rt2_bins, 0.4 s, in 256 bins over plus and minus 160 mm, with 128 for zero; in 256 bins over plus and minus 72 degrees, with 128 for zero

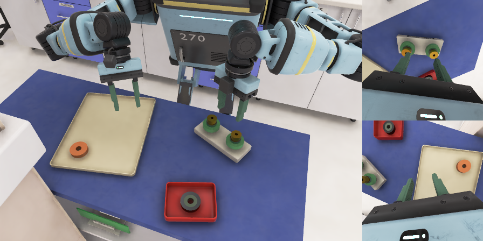R 501 -163 139, 43 20 -88, 44 -90 0, 48. L 454 121 128, 14 -2 -99, 62 78 8, 60. Base. Camera 1022 109 697, -65 -15 -74, -21 98 -1

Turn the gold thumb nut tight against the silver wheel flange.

0 128 128 128 128 128 128 144 143 190 131 121 107 147 116 128 128 128
